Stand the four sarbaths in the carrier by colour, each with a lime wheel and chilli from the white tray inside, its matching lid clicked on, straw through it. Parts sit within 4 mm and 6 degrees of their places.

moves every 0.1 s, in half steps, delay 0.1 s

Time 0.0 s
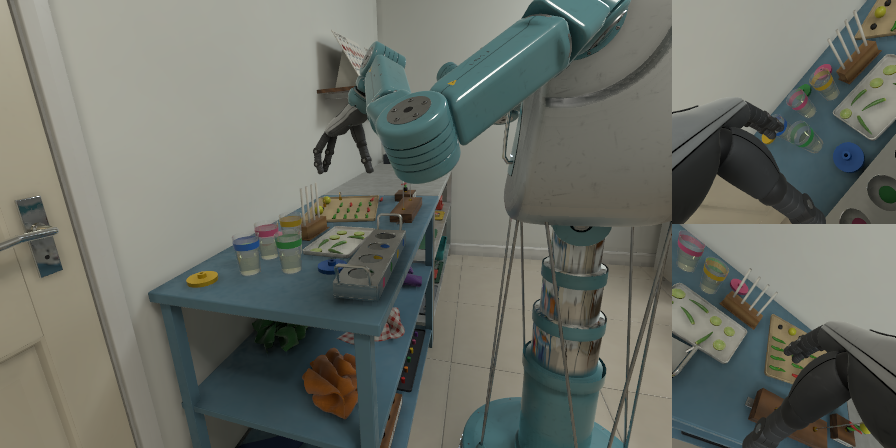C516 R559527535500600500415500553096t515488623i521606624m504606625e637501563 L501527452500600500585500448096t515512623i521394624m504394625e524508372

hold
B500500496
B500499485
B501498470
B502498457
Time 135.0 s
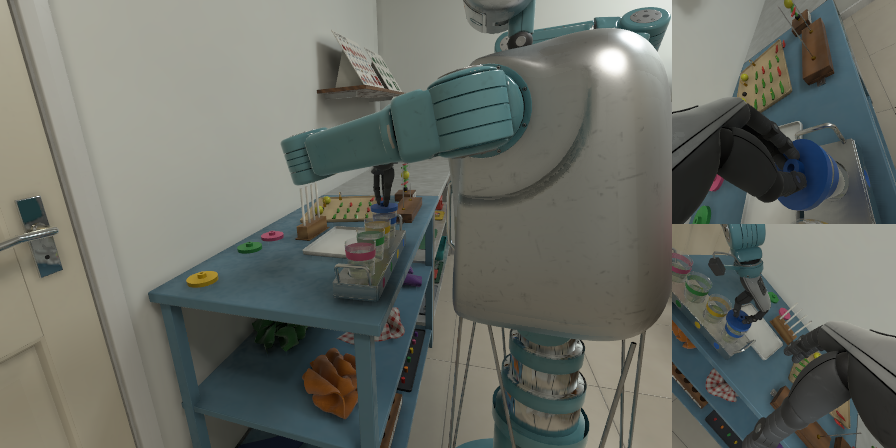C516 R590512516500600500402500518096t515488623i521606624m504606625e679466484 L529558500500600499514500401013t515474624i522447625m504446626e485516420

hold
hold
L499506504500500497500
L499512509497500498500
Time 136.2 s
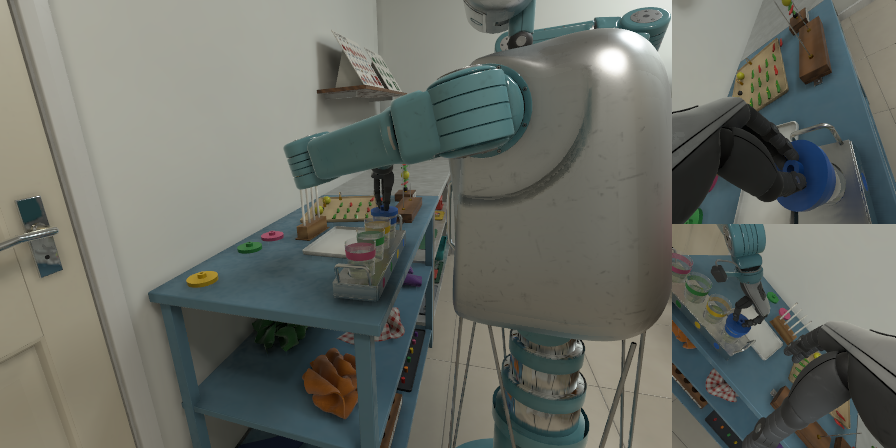C516 R590512516500600500402500518096t515488623i521606624m504606625e679466484 L529561502502600498514498401013t514474624i520447625m504446625e486518420

hold
L498488499
L498476499
L500480500i500510496m501507496
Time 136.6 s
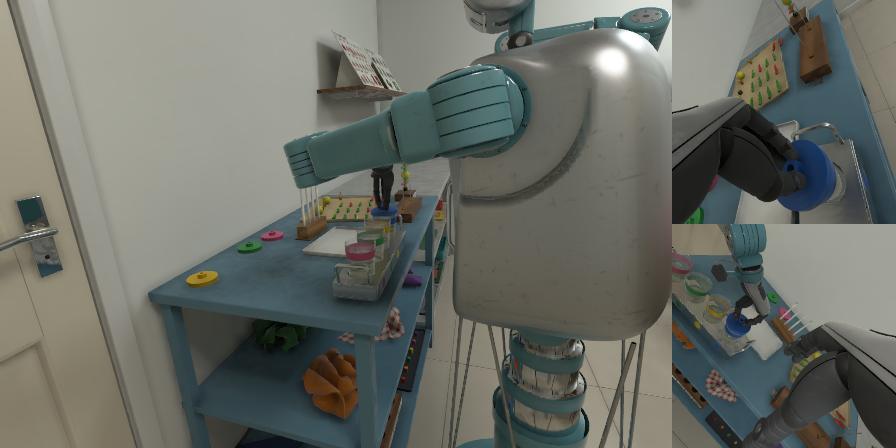C516 R590512516500600500402500518096t515488623i521606624m504606625e679466484 L529560501501600498514498401013t514474624i520447625m504446626e486518420

Lt501485497i500508497
Lt501488497i500507497m501506497
hold
Li500506498
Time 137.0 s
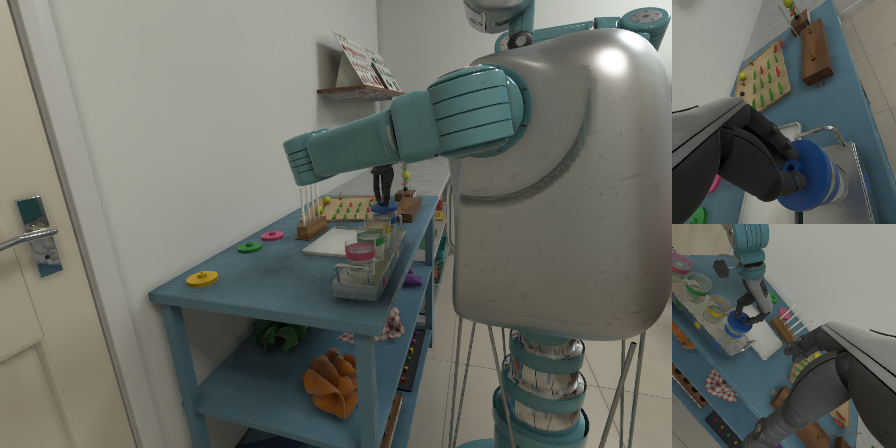C516 R590512516500600500402500518096t515488623i521606624m504606625e679466484 L529558501502600498514498401013t514475625i521447625m504446626e486517420

hold
hold
L500504500
L502510501497500500500
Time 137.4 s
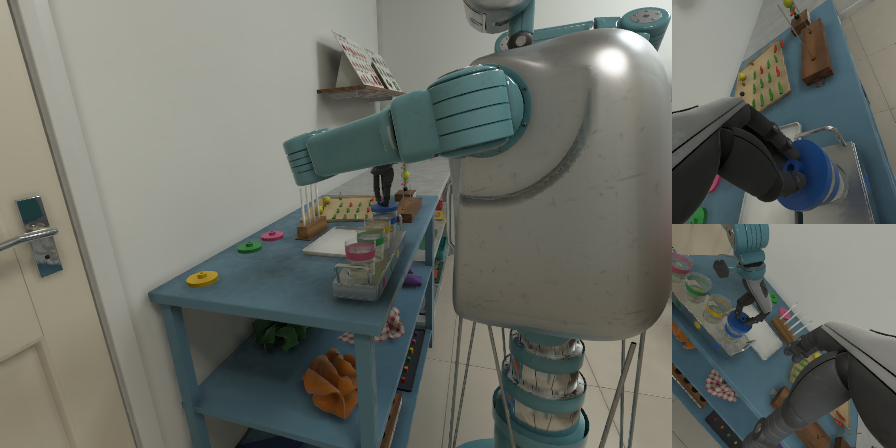C516 R590512516500600500402500518096t515488623i521606624m504606625e679466484 L529558501502600498514498401013t514474624i522447625m504445626e486517420

L500514503
L502516501e502500501
L502512501
hold
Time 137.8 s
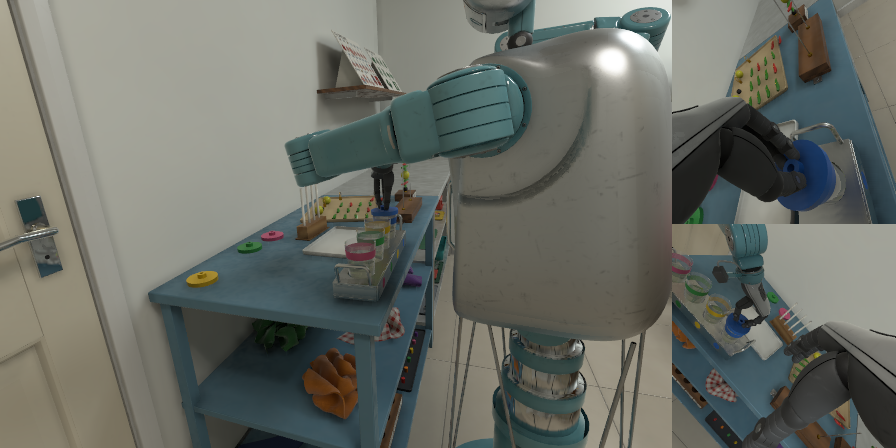C516 R590512516500600500402500518096t515488623i521606624m504606625e679466484 L529561502501600497514497401013t514474624i522447625m504445626e487517421

hold
hold
L500508500
L500514500
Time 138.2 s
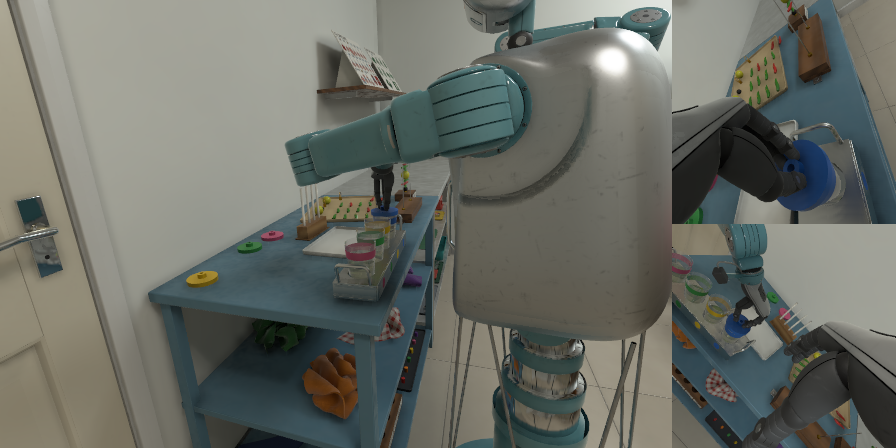C516 R590512516500600500402500518096t515488623i521606624m504606625e679466484 L529561502501600497514497401013t515475624i522447625m504446626e487517421

L498518499t501486497
L498522499t502484496i499507497
Lt502482496
L500518497t502481495i499509496
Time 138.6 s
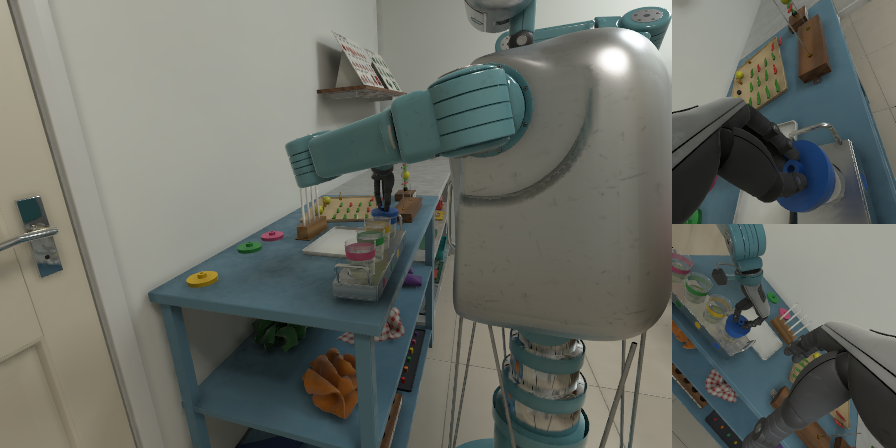C516 R590512515500600500402500518096t515488623i521606624m504606625e679466484 L529562502501600498514498401013t515476625i522448625m504447625e487518421

L500510497m500505498
L500500497
L501492498
L500486500
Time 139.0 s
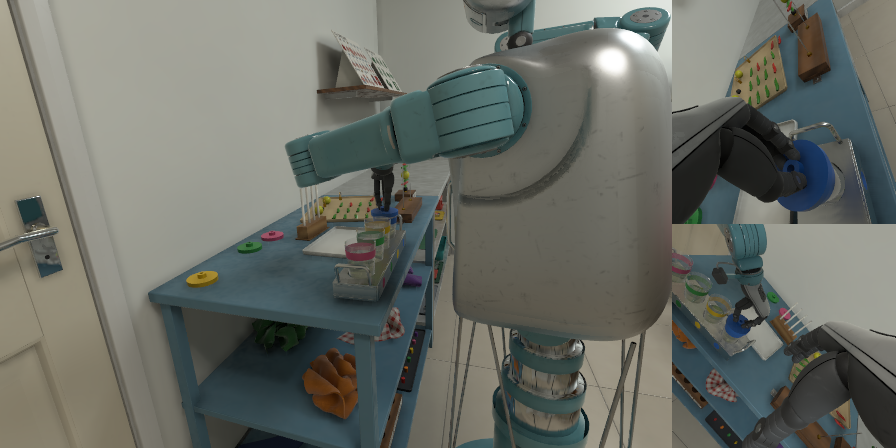C516 R590512516500600500402500518096t515488623i521606624m504606625e679466484 L529562502501600497514497401012t515475624i522448625m504446625e487518421

L500486500
hold
hold
Li498509496m501507497
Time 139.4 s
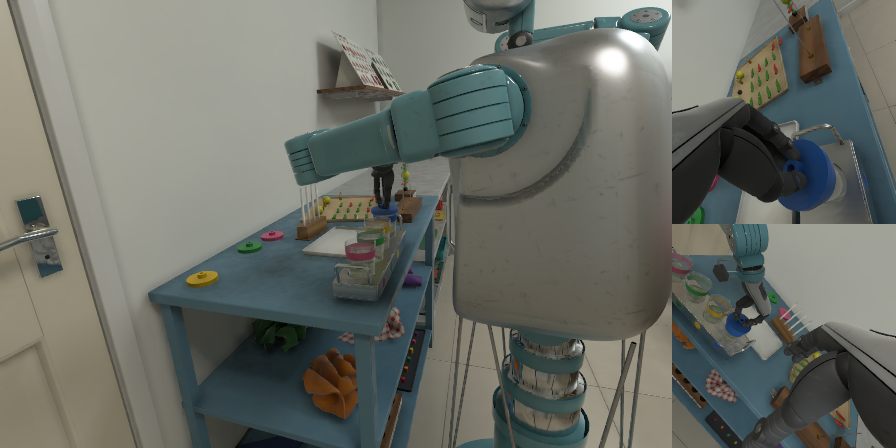C516 R590512516500600500402500518096t515488623i521606624m504606625e679466484 L529560502501600497514497401012t515475624i522448625m504446626e487517421

hold
L500498500
L500492500t501487497i499507497m500506497
L500486500
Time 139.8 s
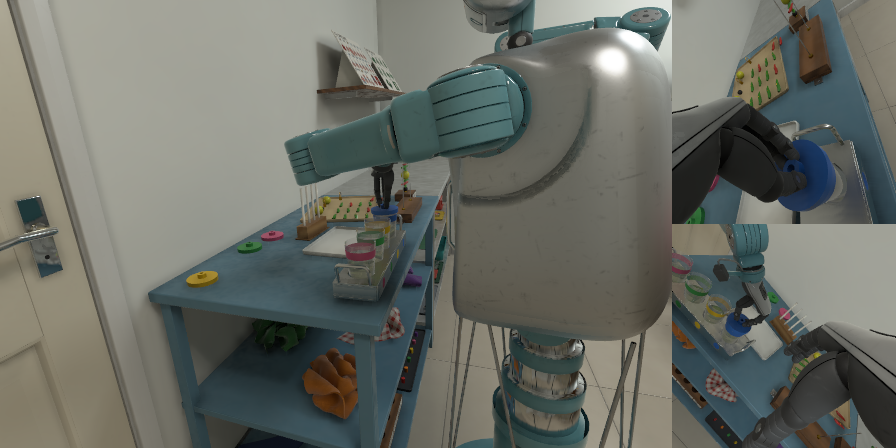C516 R590512516500600500402500518096t515488623i521606624m504606625e679466484 L529560502501600497514497401013t515475624i521447625m505446626e487517421

hold
L502494501
Lt501486497i499508497
L500498500t501484497i499509497m500507497
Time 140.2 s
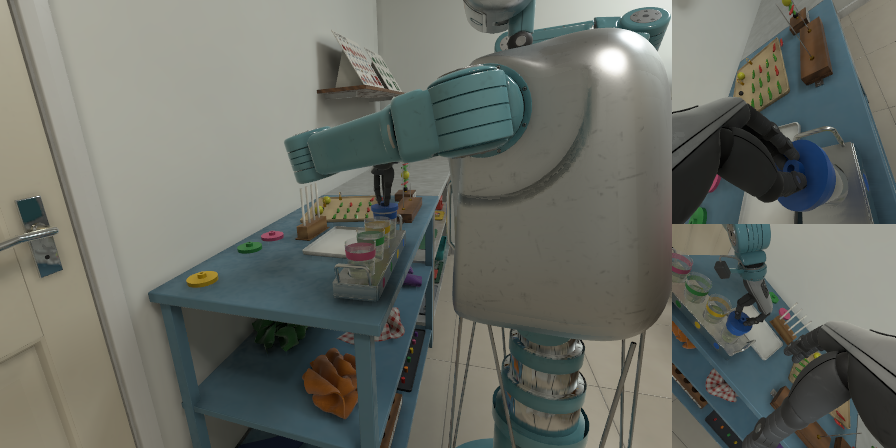C516 R590512516500600500402500518096t515488623i521606624m504606625e679466484 L529558502501600497514497401013t515475624i521447625m504446626e487516421

Lt501482495i499510496
L498502499502500501500t501483496
L501508496506500502500m501508496
L502512494508500503500
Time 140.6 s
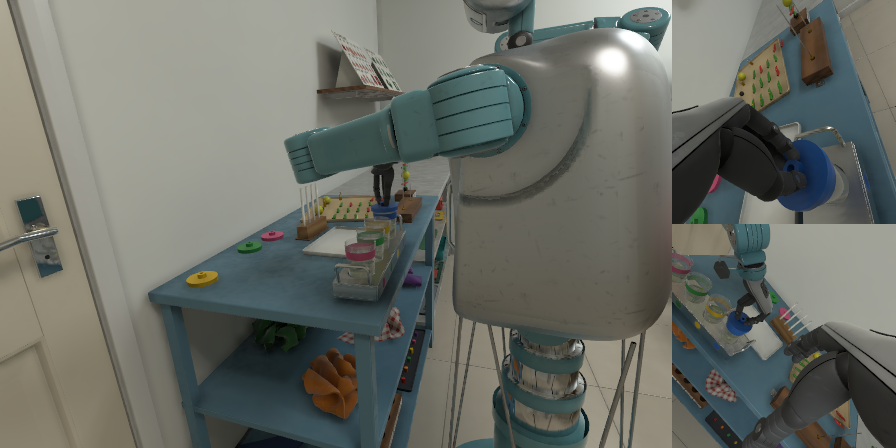C516 R590512516500600500402500518096t515488623i521606624m504606625e679466484 L529558502501600498514498401012t515474625i522447625m503446626e486516421

L501516496
L501514498502500501500
L500508500
hold
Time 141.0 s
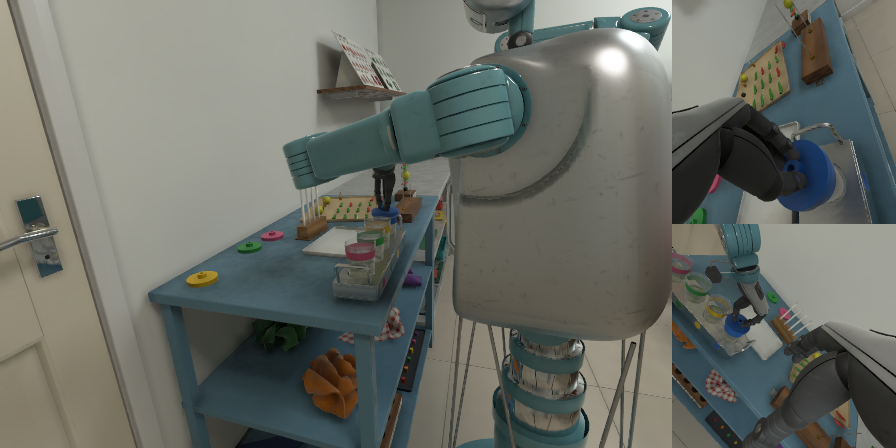C516 R590512516500600500402500518096t515488623i521606624m504606625e679466484 L529561501499600501514501401012t515475625i522448625m504446626e486518420

hold
L500508500
L500518500
L498524499
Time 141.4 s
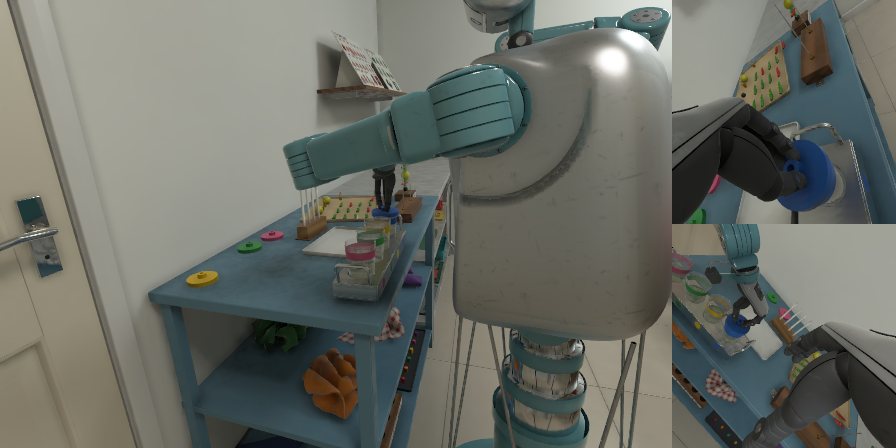C516 R590512516500600500402500518096t515488623i521606624m504606625e679466484 L529562501500600502514502401012t515474625i522448625m504446626e486519419

L498530496
L498532496t502482495m501506497
L498528496
L498516496
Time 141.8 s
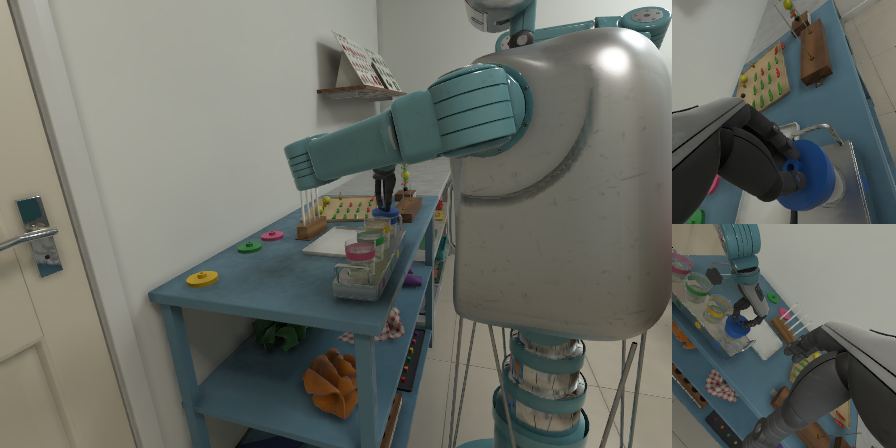C516 R590512515500600500402500518096t515488623i521606624m504606625e679466484 L530562501500600502514502401012t515474624i522447625m504445626e486519420

L498502496e496494499
L498494496
L498488499
L500486500
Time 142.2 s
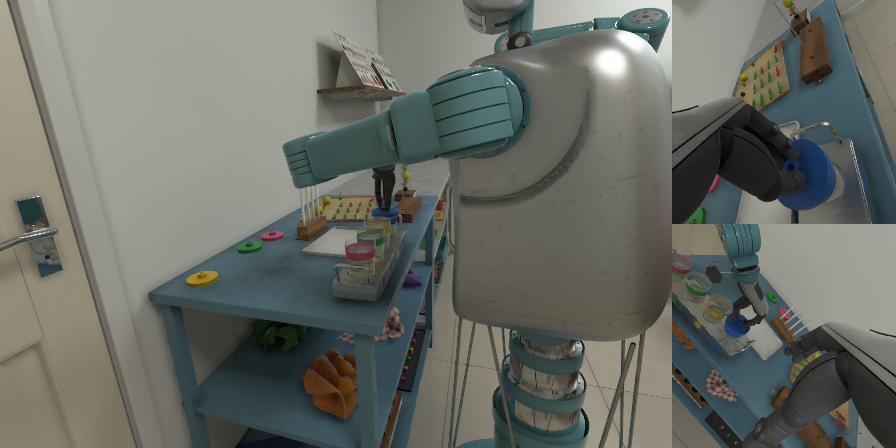C516 R590512516500600500402500518096t515488623i521606624m504606625e679466484 L529561501499600501514501401012t515474624i522447625m505445626e486518420

hold
hold
hold
L500508500t501491498i499505498m500504498
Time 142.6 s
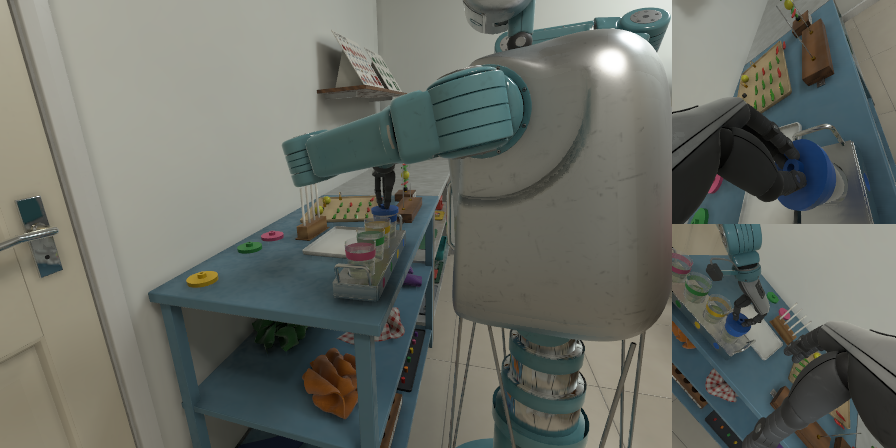C516 R590512516500600500402500518096t515488623i521606624m504606625e679466484 L529560501499600501514501401012t515474624i522447625m505445626e485517420

L502516501t500501500i500501500m500501500
Li500499500m500499500
Lt500501500i500498500m500498500
L500502497t500501500i500498500m500497500
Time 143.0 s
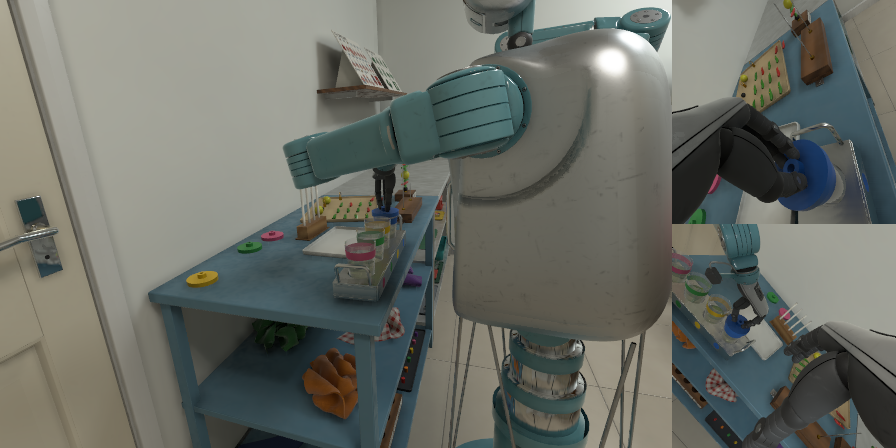C516 R590512516500600500402500518096t515488623i521606624m504606625e679466484 L529562501499600501514501401016t515476624i522445626m505444626e486518420

L498498499t500502500i500497500m500497500
L492480497t500508499i500487499m500490499
L480466493500496500500t500508500i499482499m500485499
L450474485500492500500t500504500i499487500m500488500
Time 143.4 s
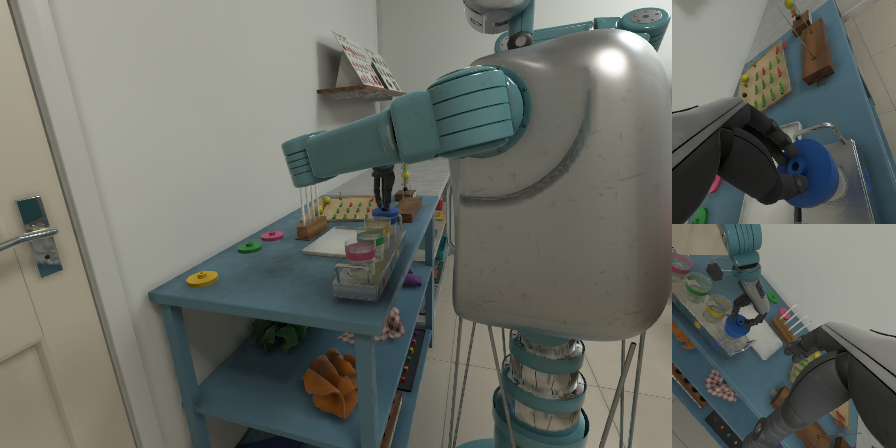C516 R590512516500600500402500518096t515488623i521606624m504606625e679466484 L528559501499600501515501401026t515479624i522438625m505438625e485517419

L419492476500490500500t500499500
L401506470500488500500t500496500e455498442
L399514471500486500500t500496500i500501500e460500443
L400518472500484500500e464504443
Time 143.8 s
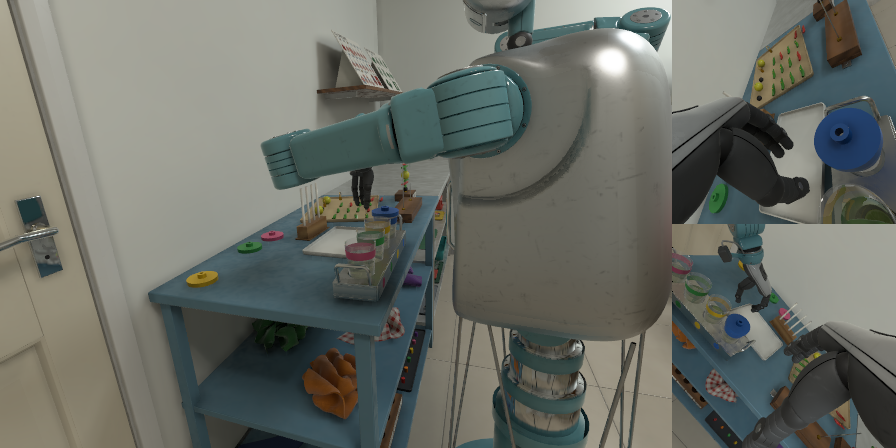C516 R590512516500600500402500518096t515488623i521606624m504606625e679466484 L511558495499600501523501403037t515480624i521428626m505428626e478516411

L401522470498484499500e470508445
L401522470498484499500e474508446
L401522470500482500500e479506449
L401522470500482500500
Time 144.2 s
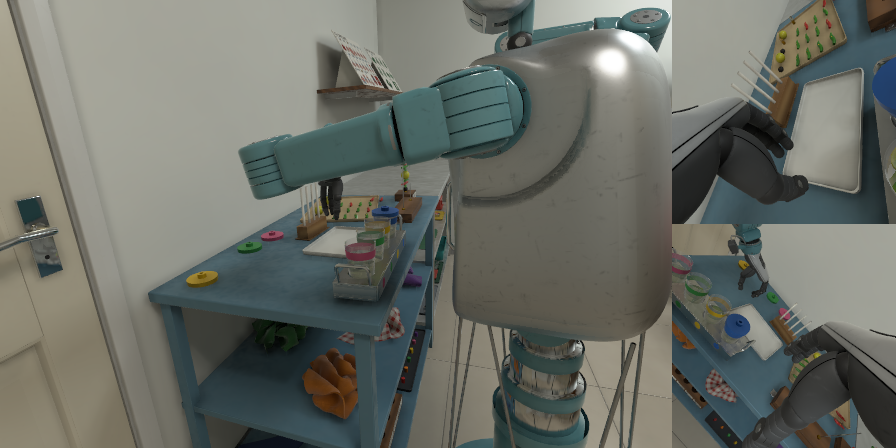C516 R590512516500600500402500518096t515488623i521606624m504606625e679466484 L489562489500600501534501406034t515478624i521429625m505428626e471517399

L400522472500482500500
L400522472500482500500
L401522470500480500500
L401522470499480502500
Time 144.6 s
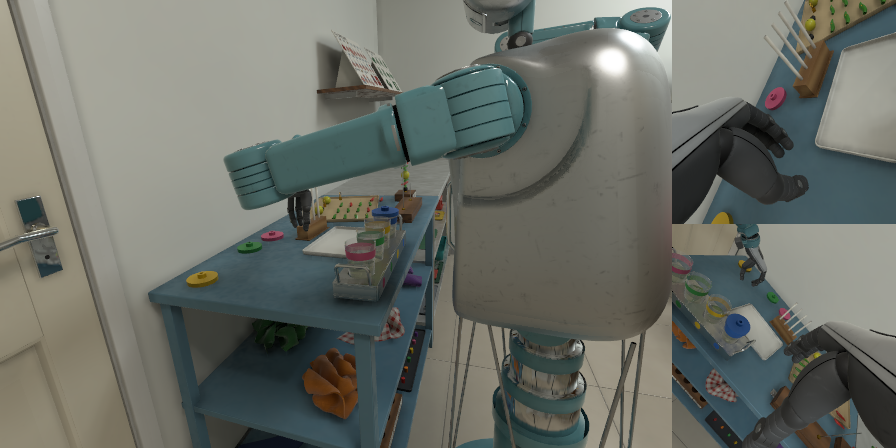C516 R590512516500600500402500518096t515488623i521606624m504606625e679466484 L468567483500600501547500412034t515478624i521429625m505428626e468519389

L401522470499482502500e493498475
L403522471500482500500
L400522472500482500500
L401522470500484500500
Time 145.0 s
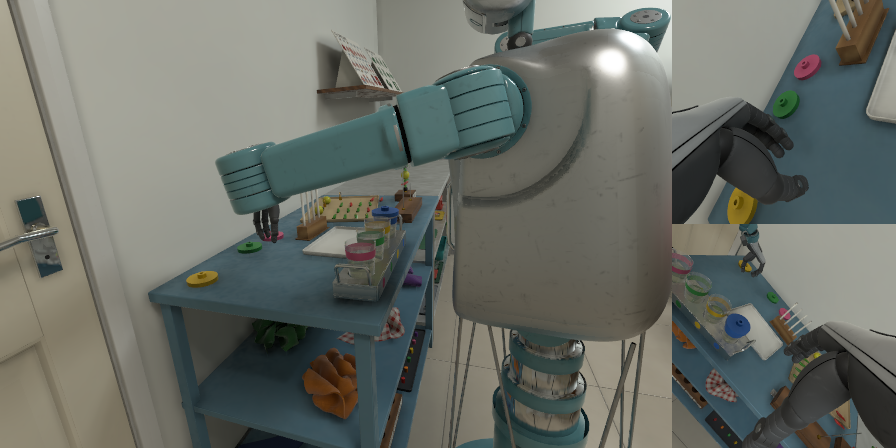C516 R590512516500600500402500518096t515488623i521606624m504606625e679466484 L447572476500600500559500419034t515478624i521429625m505428626e466519383

L401520470499484502500
L400520472502484501500
L402522473502484501500
L405522473499486502500
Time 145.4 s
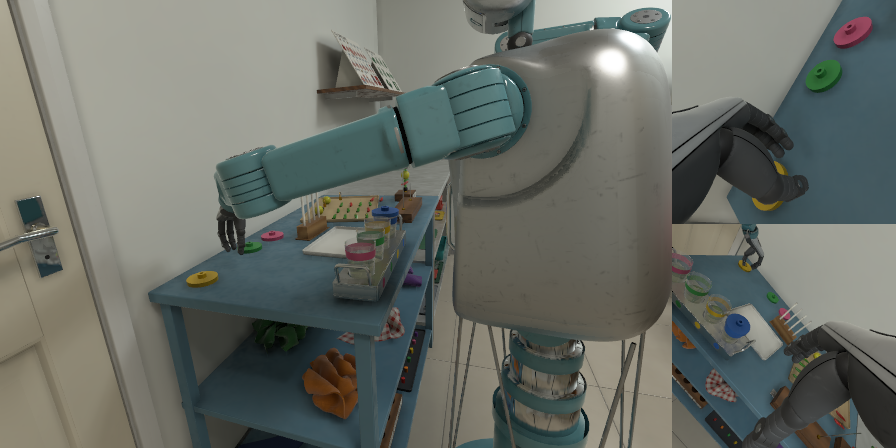C516 R590512516500600500402500518096t515488623i521606624m504606625e679466483 L425576470500600500568500427034t515478624i521429625m505428626e467520383

L411518474499488502500
L429514480500490500500
L450510485502492501500
L473506493500496503500
